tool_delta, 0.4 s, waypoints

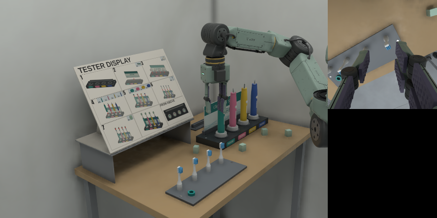R 158 380 1147, 0 100 0, 95 0 30, 36. Base. Camera 1442, -1 31 95, 100 4 0

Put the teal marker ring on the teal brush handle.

R391404528500500500500
